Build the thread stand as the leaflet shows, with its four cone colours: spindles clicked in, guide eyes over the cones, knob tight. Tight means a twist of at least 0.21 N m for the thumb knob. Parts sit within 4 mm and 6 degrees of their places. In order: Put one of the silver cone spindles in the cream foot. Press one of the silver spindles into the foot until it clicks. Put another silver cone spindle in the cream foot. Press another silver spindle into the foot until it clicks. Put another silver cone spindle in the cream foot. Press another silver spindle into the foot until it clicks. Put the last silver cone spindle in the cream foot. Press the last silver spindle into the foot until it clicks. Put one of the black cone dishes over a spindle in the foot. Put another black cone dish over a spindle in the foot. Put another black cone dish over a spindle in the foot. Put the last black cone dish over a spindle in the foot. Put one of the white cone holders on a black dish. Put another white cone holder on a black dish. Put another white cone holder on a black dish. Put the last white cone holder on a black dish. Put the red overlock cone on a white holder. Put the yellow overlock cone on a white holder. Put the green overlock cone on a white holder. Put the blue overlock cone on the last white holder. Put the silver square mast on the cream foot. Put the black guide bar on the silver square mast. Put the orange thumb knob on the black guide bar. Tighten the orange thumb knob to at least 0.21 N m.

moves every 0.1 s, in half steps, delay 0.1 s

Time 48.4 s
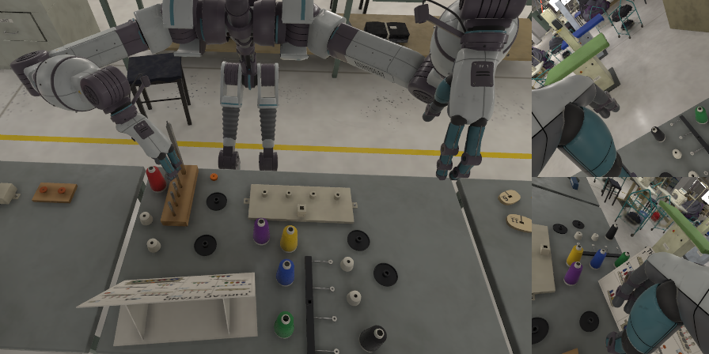C555 R428694393500600499577500436035t522529654i534584655m509585655e320675474 L583622354500600501504499600119t521514652i530370654m506370654e620655441

R471610527502464499500t500501500i500499500m500498500e481528549
R471608527501466498500t500501500m500499500e484522545
R471602527500468500500t501511498i499496499m500496499e485522541
R477584520500472500500t500502500i500501500m500499500e492520527
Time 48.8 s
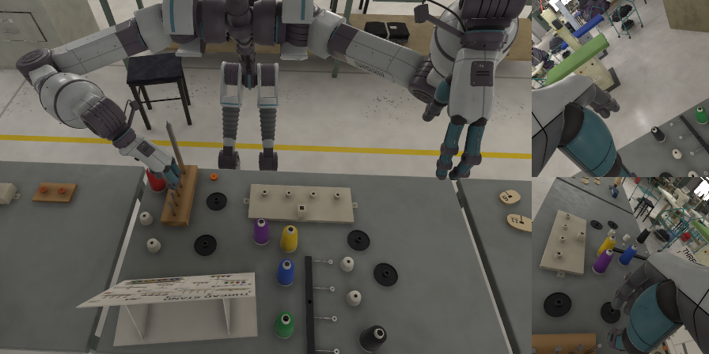C555 R422717398500600500590500457031t522532653i534582655m509583654e316680483 L583622354500600501504499600119t521514652i530370654m506370654e620655441

R488564513500478500500e499516510
R496536505502488501500m500502501
R500514500
R501500498500500500500
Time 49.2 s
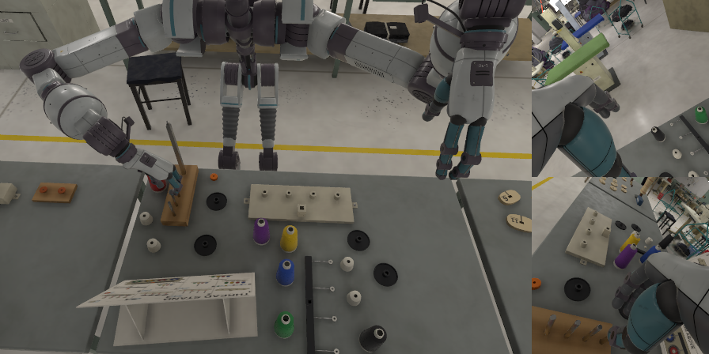C555 R420728401500600500595500470028t522534653i534582655m509582654e316683485 L583622354500600501504499600119t521514652i530370654m506370654e620655441

hold
R499504504
R495530515
R493556523
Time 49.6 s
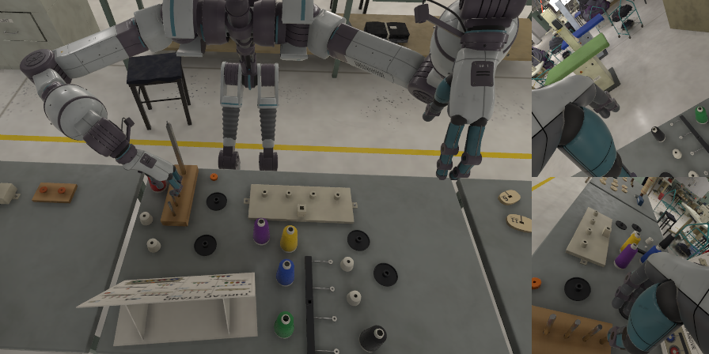C555 R420729401500600500595500470029t522533653i534583655m509583655e316683486 L583622354500600501504499600119t521514652i530370654m506370654e620655441

R494570519
R497566510
R499548502
R501526498
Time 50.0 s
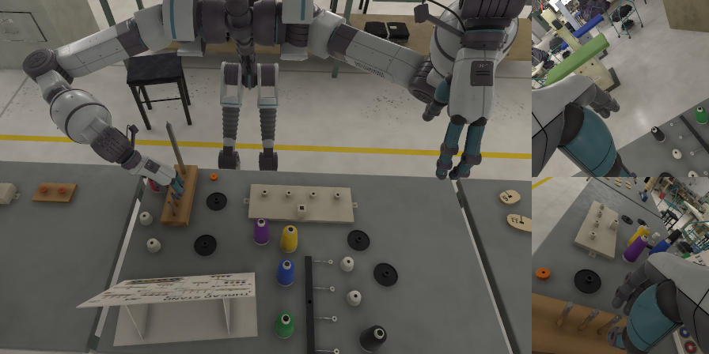C555 R419743404500600500595500470029t522533653i534583655m509583655e315686489 L583622355500600501504499600119t521514652i530370654m506370654e620655441

R501512498
hold
hold
hold
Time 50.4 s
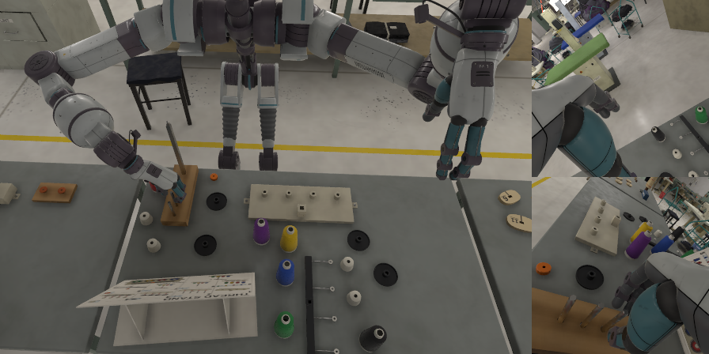C555 R419745404500600500595500470029t522533653i534583655m509583655e316687489 L583622354500600501504499600119t521514652i530370654m506370654e620655441

Rt500503500i500498500m500498500
Rt500506500i500494500m500495500
Rm500495500
Rt500505500i500494500m500495500
Rt500504500i500494500m500495500
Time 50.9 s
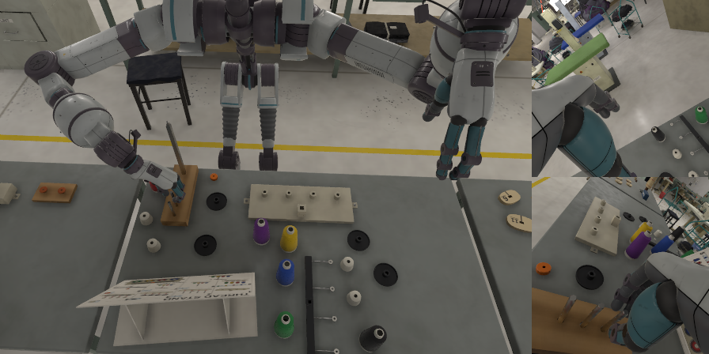C555 R419745404500600500595500470017t522539653i534576655m509577655e315687489 L583622354500600501504499600119t521514652i530370654m506370654e620655441

Rt500504500i500494500m500495500
Rt500505500i500494500m500494500
Rt500505500i500494500m500494500
Rt499505500i500494500m500494500
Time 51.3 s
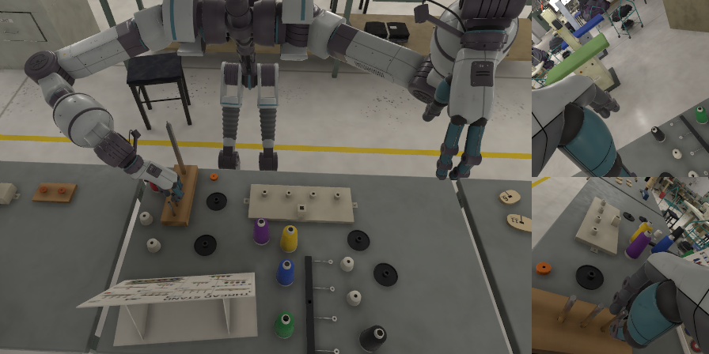C555 R419745404500600500595500470005t522545653i534569655m509570655e315687489 L583622354500600501504499600119t521514652i530370654m506370654e620655441

Rt499505500i500495500m500494500
Rt500503500
Rt500503499i499497499m500499499
Rt500503498m500499498
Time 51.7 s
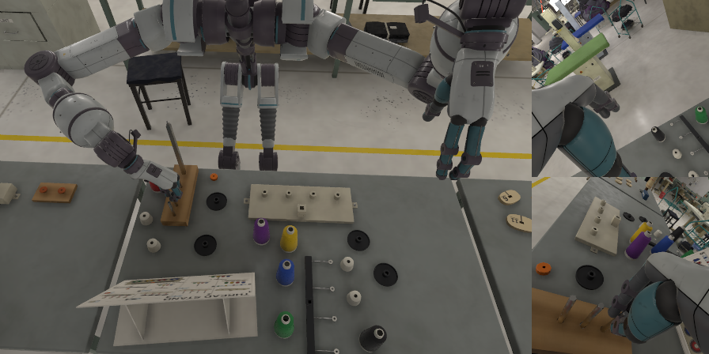C555 R419745404500600500595500470000t522547654i534565655m509566655e315687489 L583622354500600501504499600119t521514652i530370654m506370654e620655441

hold
hold
R500488500
R500474500
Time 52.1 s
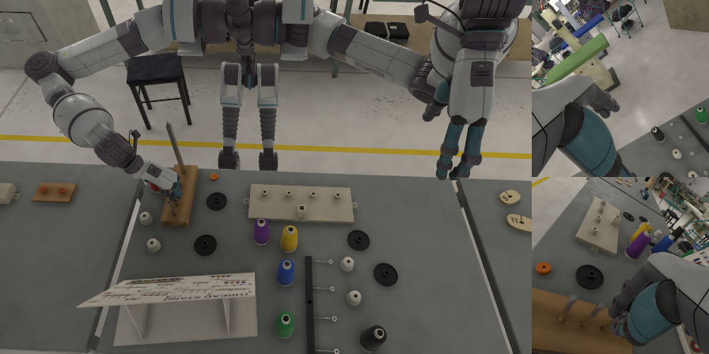C555 R419744404500600500595500470000t521547653i533565655m509567654e315687489 L583622354500600501504499600119t521514652i530370654m506370654e620655441

R500454500e496480499
R502438501e497476495
R513416504500508500500e498474493
R531402507500518500500e500478487
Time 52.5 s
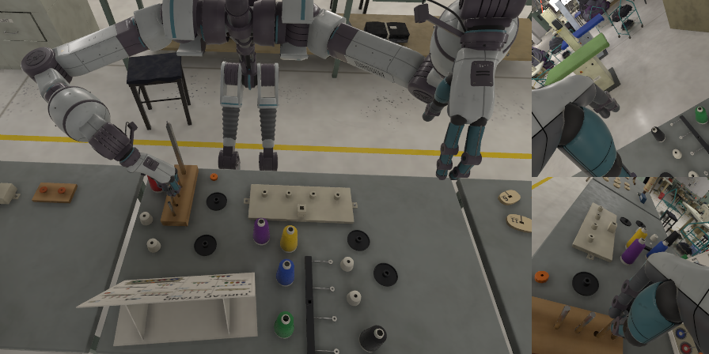C555 R420732404500600500595500468000t521547653i533565655m509567654e315682488 L583622354500600501504499600119t521514652i530370654m506370654e620655441

R547396510500522500500e506478473
R559400514502524501500e512480460
R566404516502524501500e518482449
R570408517500522500500e528482437
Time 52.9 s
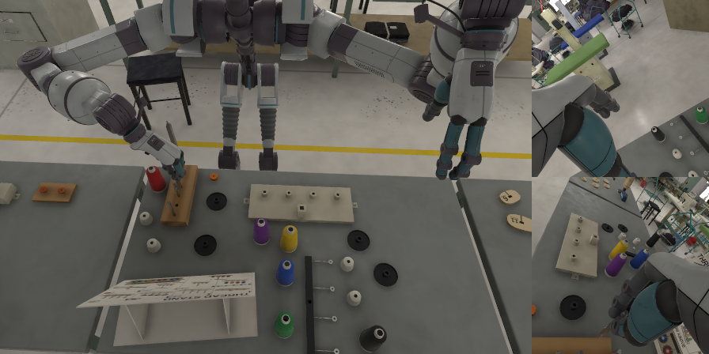C555 R431711407500600500588500452000t521547653i533565655m509567654e317678481 L583622354500600501504499600119t521514652i530370654m506370654e620655441

R574410518500522500500e532482428
R576412517500522500500e539478420
R580416518500522500500e548472412
R585422516500524500500
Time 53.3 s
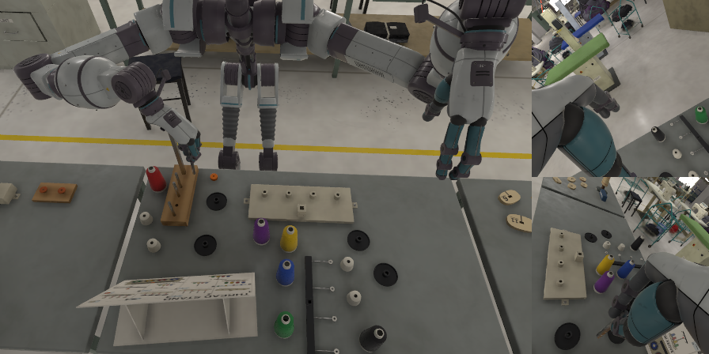C555 R447693411500600500579500438000t521547653i533565655m509567654e325673464 L583622354500600501504499600119t521514652i530370654m506370654e620655441

R590426513500524500500
R595434512500522500500
R600442510500522500500
R605450507500522500500e606444399
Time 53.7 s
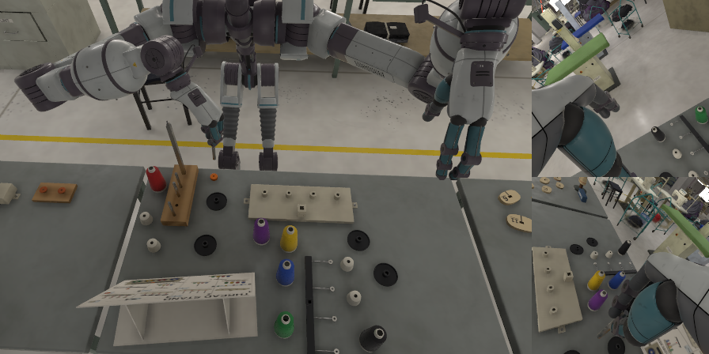C555 R466679413500600500567500426000t521547653i533565655m509567654e342665442 L583622354500600501504499600119t521514652i530370654m506370654e620655441

R610460502499522502500
R613470499499524502500
R616482498500524500500
R616492496498522499500
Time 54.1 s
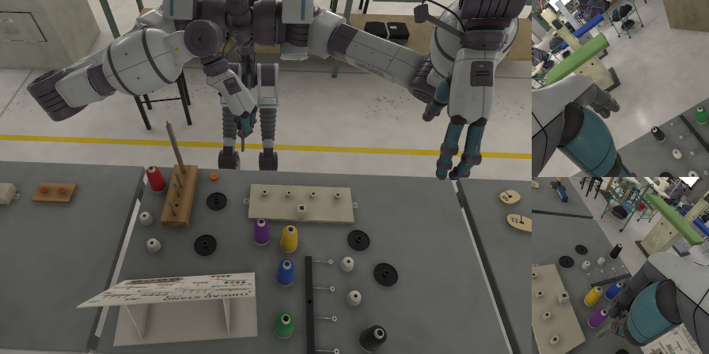C555 R490672412500600501553501415000t521547653i533565655m509567654e367655423 L583622354500600501504499600119t521514652i530370654m506370654e620655441

R615502493498522499500e632460444
R614512495498522499500
R611524499498524499500
R608538502498524499500e620470472
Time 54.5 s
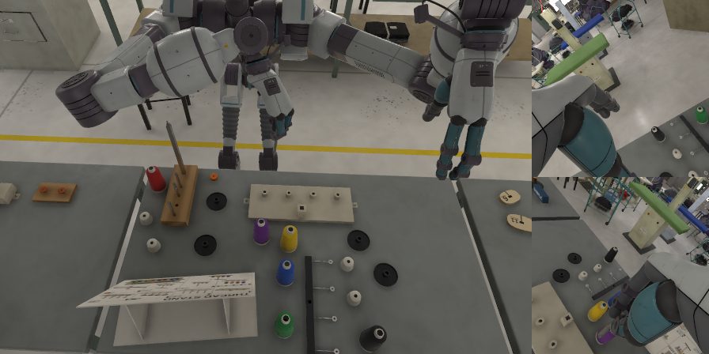C555 R513674411500600501538501408000t521547653i533565655m509567654e394649412 L583622354500600501504499600119t521514652i530370654m506370654e620655441

R601554504498522499500e605452484
R591568509498522501500e599440493
R576584513498522499500e594470493
R563594513498524499500e588512492 Le500498500
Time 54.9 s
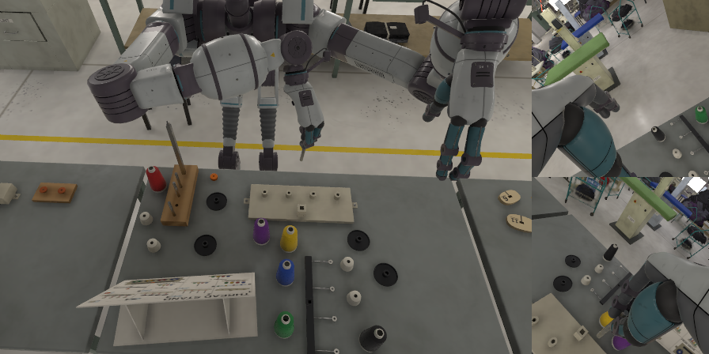C555 R533687412499600500523500403000t521547653i533565655m509567654e416639409 L583622354500600501504499600119t521514652i530370654m506370654e620655441

R550606515501524498500e580544491
R544606513501522498500
R536610513498522499500
R528614511498522499500
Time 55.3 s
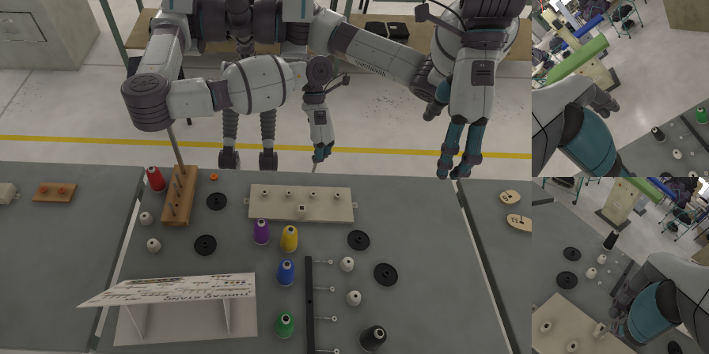C555 R543710415500600501506501400000t521547653i533565655m509567654e432650408 L583622354500600501504499600119t521514652i530370654m506370654e620654442

R520612508500518500500e546584500
R513608506500512500500
R507592504e518576503
R504566501498502499500e505578506
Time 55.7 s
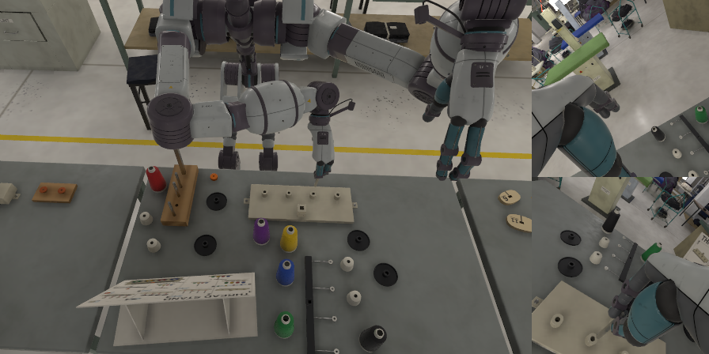C555 R546731416500600501496501400000t521547653i533565655m509567654e439666408 L583622354500600501504499600119t521514652i530370654m506370654e620655441

R499538502e499558504
Re499526502
hold
hold
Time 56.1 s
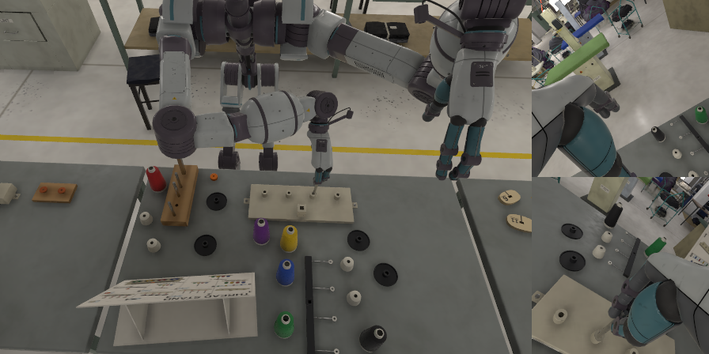C555 R546736416500600500496500400000t521547653i533565655m509567654e439674408 L583622354500600501504499600119t521514652i530370654m506370654e620655441

R499496496
R498492493
R497492495
hold
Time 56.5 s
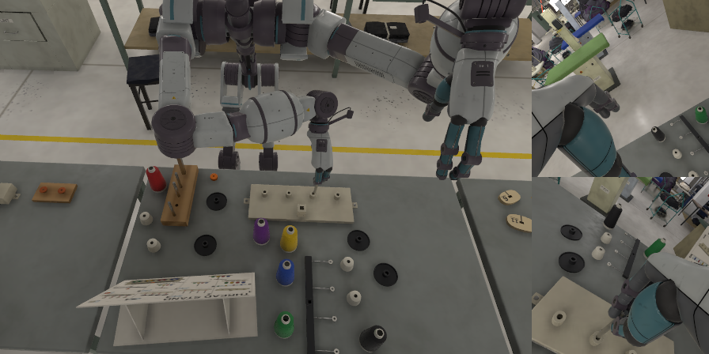C555 R546735415500600500496500400000t521547653i533565655m509567654e438673408 L583622354500600501504499600119t521514652i530370654m506370654e620655441

hold
hold
R500500500
R498502499
R496504499
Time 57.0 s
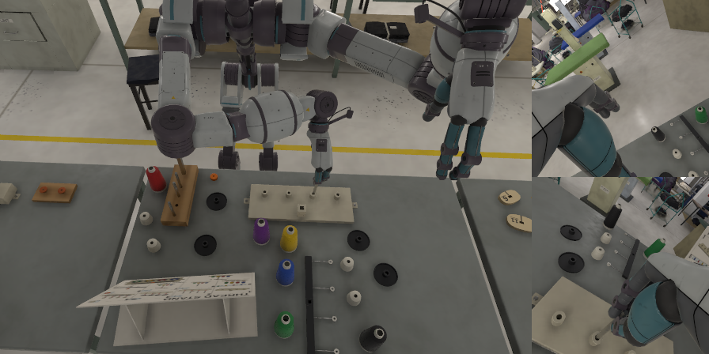C555 R546735415500600500496500400000t521547653i533565655m509567654e438673408 L583622354500600501504499600119t521514652i530370654m506370654e620655441

R498506499
R498508499
R500510500
R500510500
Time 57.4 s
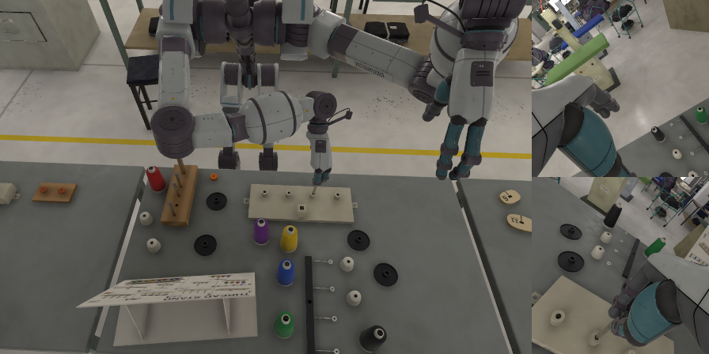C555 R545737415500600500496500400000t521547653i533565655m509567654e438674408 L583622354500600501504499600119t521514652i530370654m506370654e620655441

R500510500
R499510502
R499510502e499522504
R499508504e496532505
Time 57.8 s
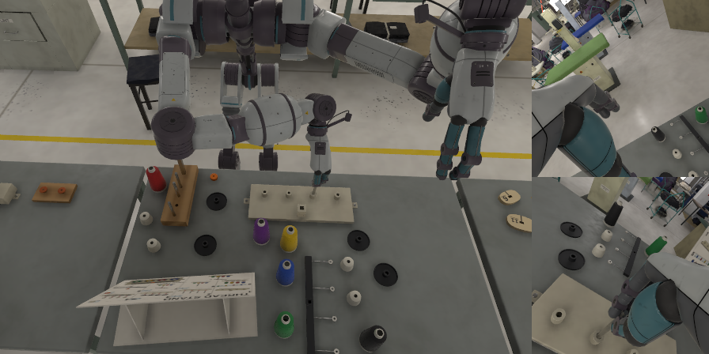C555 R545739415500600500496500400000t521547653i533565655m509567654e438677409 L583622354500600501504499600119t521514652i530370654m506370654e620655441

R497508503e496534505
R497510503e497526503
R498510501
R499508502
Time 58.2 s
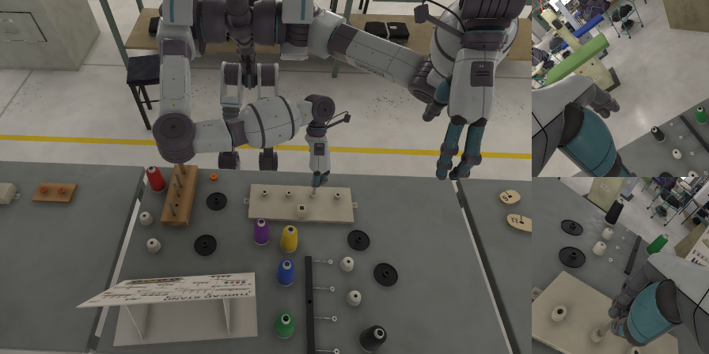C555 R545741416500600500496500400000t521547653i533565655m509567654e437682409 L583622354500600501504499600119t521514652i530370654m506370654e620655441

R499508504
R498510506
R497510503
R498506501
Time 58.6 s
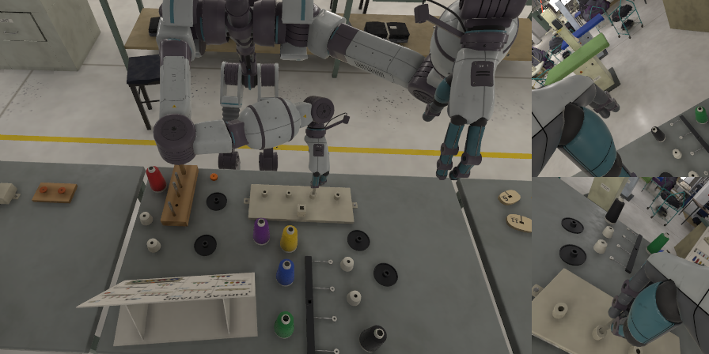C555 R544743417500600500496500400000t521547653i533565655m509567654e437684410 L583622354500600501504499600119t521514652i530370654m506370654e620655441

R500500500
hold
hold
hold
hold
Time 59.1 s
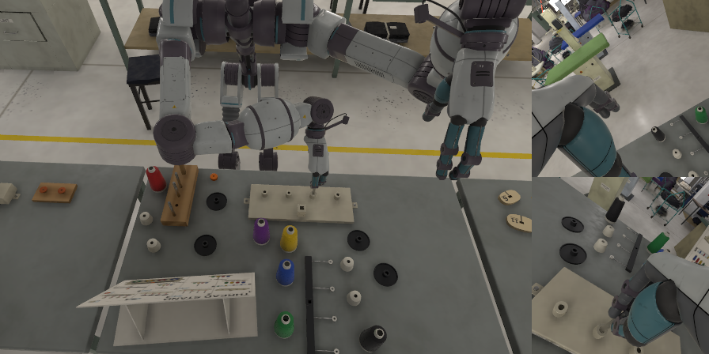C555 R544743417500600500496500400000t521547653i533565655m509567654e437684410 L583622354500600501504499600119t521514652i530370654m506370654e620655441

hold
Ri500499499
Rt500501500i500501500m500501500
Rt500495500i501510501m500507500
Rt500489500i501514501m500513500
Rt500488500i501514499m500513500
Ri499510499m500510500
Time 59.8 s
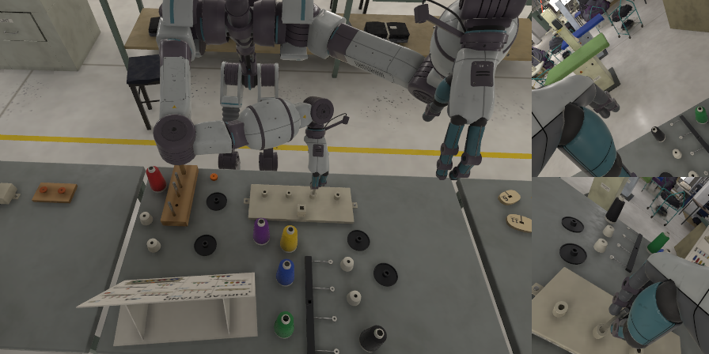C555 R544743417500600500496500400015t521540653i534575655m509576654e437684410 L583622354500600501504499600119t521514652i530370654m506370654e620655441

Ri499505499m500504500
Ri499501500m500501500
Rm500499500
hold
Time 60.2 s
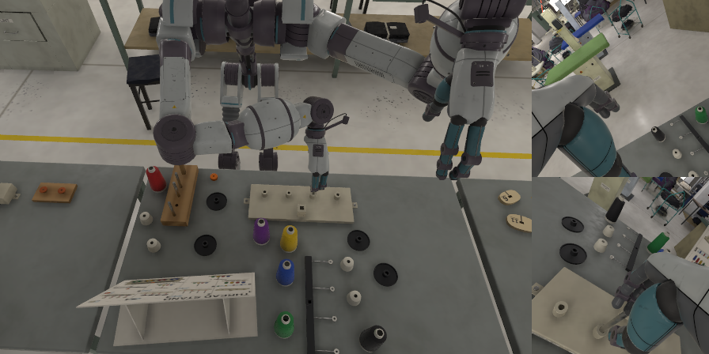C555 R544743417500600500496500400027t521535653i533582654m509582654e437684410 L583622354500600501504499600119t521514652i530370654m506370654e620655441

hold
hold
R500468500
R499442498
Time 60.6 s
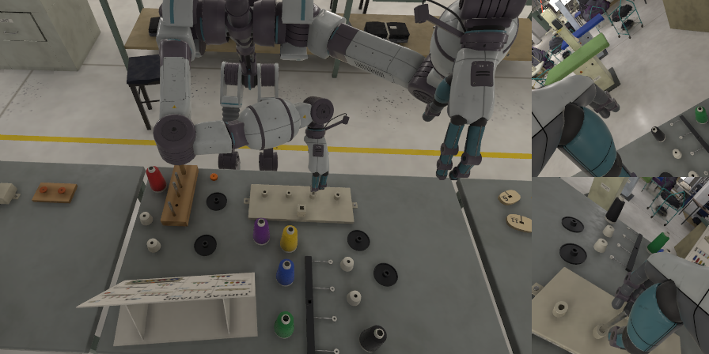C555 R544743417500600500496500400027t521535653i533581654m509582654e437683410 L583622354500600501504499600119t521514652i530370654m506370654e620655441

R499446483
R497472470e491476495
R497494461
R497504461
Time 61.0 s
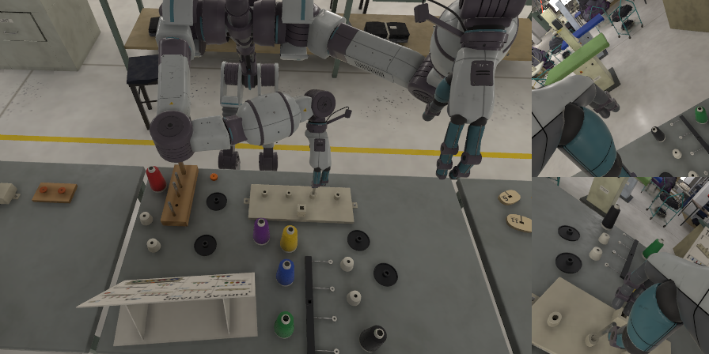C555 R544733413500600500496500400027t521535653i533581654m509582654e435678409 L583622355500600501504499600119t521514652i530370654m506370654e620655441

R499508477
R500508492
R499508502
R499510502
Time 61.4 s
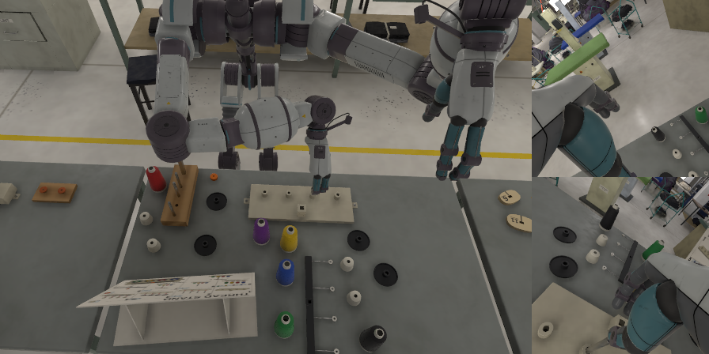C555 R544735408500600500496500400027t521535653i533581654m509582654e434679409 L583622354500600501504499600119t521514652i530370654m506370654e620655441

R500512500
R500516500t500499501
R500520500t500498501
R500522500t499497501
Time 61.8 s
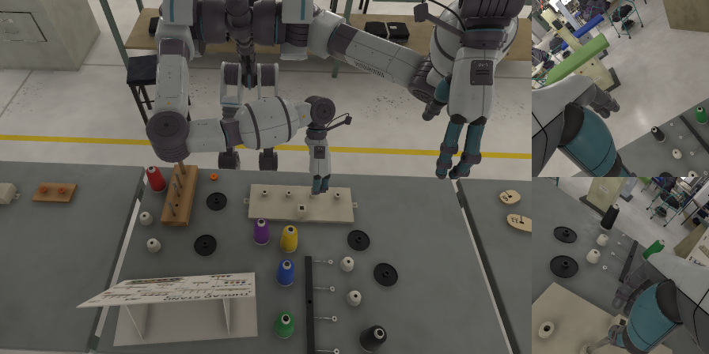C555 R544735409500600500496500400025t522537652i533581654m509582654e434680409 L583622355500600501504499600119t521514652i530370654m506370654e620655441

Rt500496501
R500518500
R498504499t500495502
R498490499e502486499
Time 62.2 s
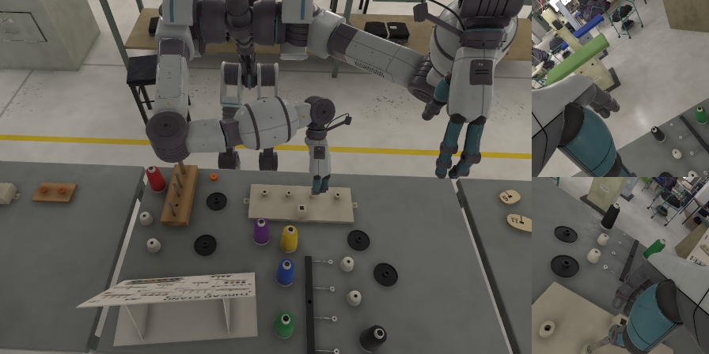C555 R544735409500600501496501400025t521536652i533581654m509582654e433680409 L583622355500600501504499600119t521514652i530370654m506370654e620655441

R500488500t500495501
Rt500499500
Rt500502499
hold
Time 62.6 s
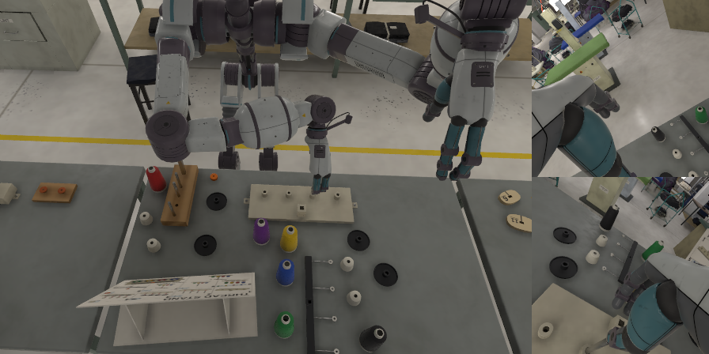C555 R544734409500600500496500400029t521532654i533581654m509582654e434678409 L583622354500600501504499600119t521514652i530370654m506370654e620655441

R500496500t500501499i500501500m500501500
R500484500
R494470500500496500500t500499500
R467464498500484500500
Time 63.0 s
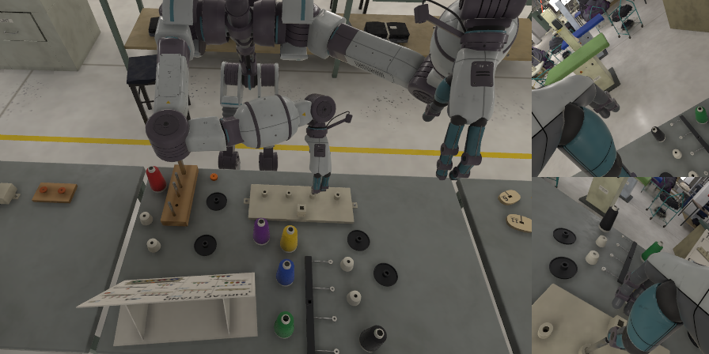C555 R544732409500600500496500400029t521533653i533582654m509582654e433677408 L583622354500600501504499600119t521514652i530370654m506370654e620655441

R434466497500474500500e408468495
R408476495500466500500e370472500
R395486495502462499500e350480511
R390496496502462499500e345488521
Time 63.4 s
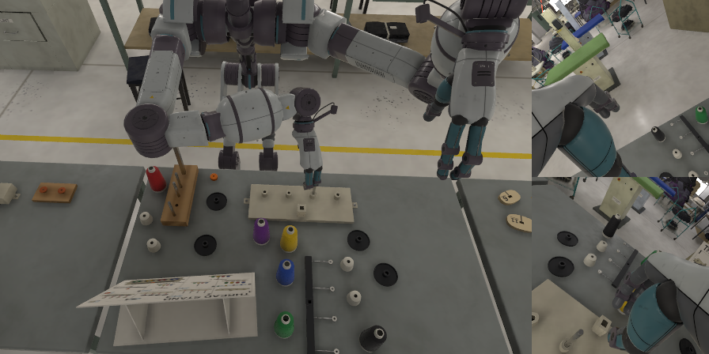C555 R530726408499600499516499401029t521533653i533582654m509583654e410671409 L583622354500600501504499600119t521514652i530370654m506370654e620655441

R391498494502462499500e343488534
R390498496502462501500e342492546
R390496496502462501500e344490557
R390496498502462499500e349490569
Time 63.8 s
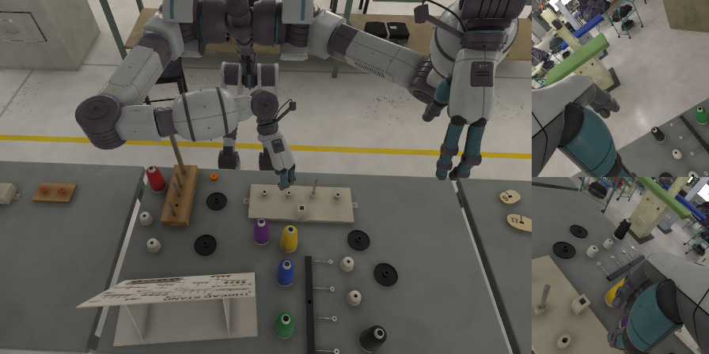C555 R507725408499600499542500409029t521533653i533582654m509583654e378669418 L583622354500600501504499600119t521514652i530370654m506370654e620655441

R390496496502462499500e348486579
R389496495502462499500e360484589
R390494496502462499500e368484596
R390494498502462499500e381486602
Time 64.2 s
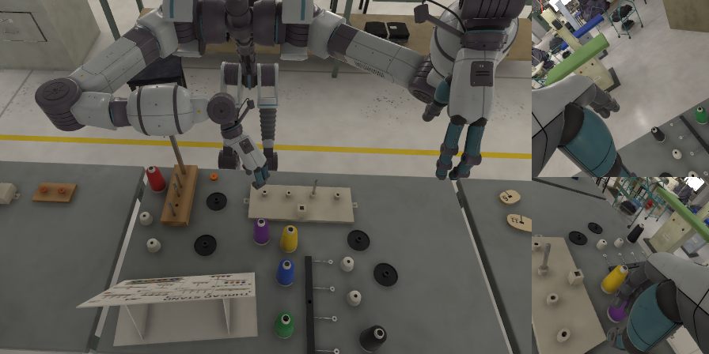C555 R484724408499600499566500425029t521533653i533582654m509583654e349666435 L583622354500600501504499600119t521514652i530370654m506370654e620655441

R390494498501462498500e392484605
R391496502501462498500e403480606
R390498504502462499500
R391498508502462501500
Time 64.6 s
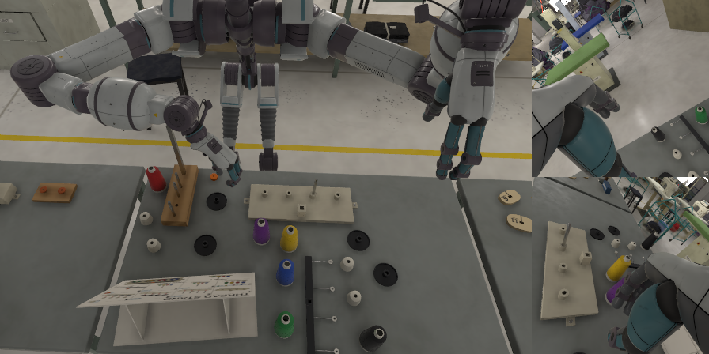C555 R462723409500600499584499446029t521533653i533582654m509583654e328663457 L583622354500600501504499600119t521514652i530370654m506370654e620655441

R391500513502462501500
R394504520502462499500
R394506524504462499500e457502587
R397510529504462501500e463498581
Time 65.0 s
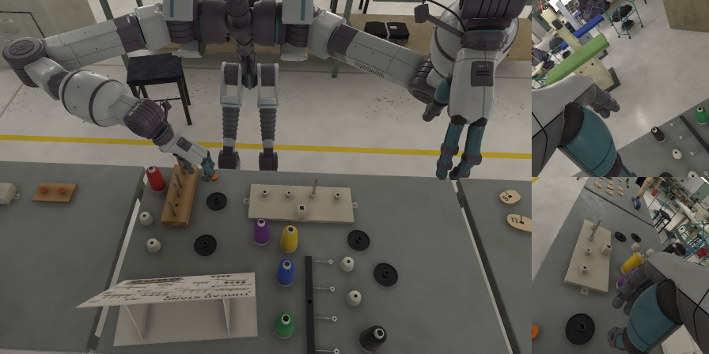C555 R440723412501600498596499471029t521533653i533582654m509583654e317663478 L583622354500600501504499600119t521514652i530370654m506370654e620655441

R405512531502464501500
R422516528502470501500
R442514520504478501500
R467510511504488501500
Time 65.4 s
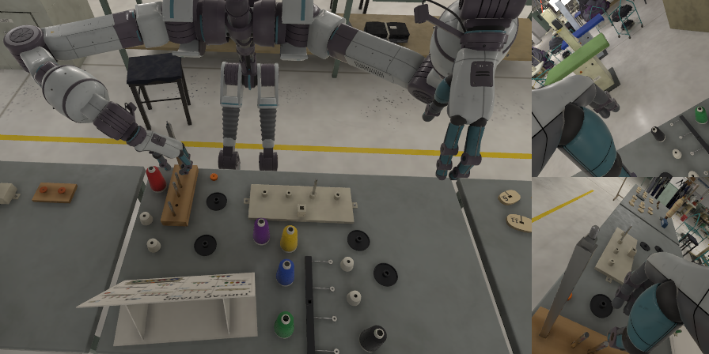C555 R422725418501600498600499494029t521533653i533582654m509583654e312664491 L583622355500600501504499600119t521514652i530370654m506370654e620655441

hold
R498502499501498502500
hold
hold
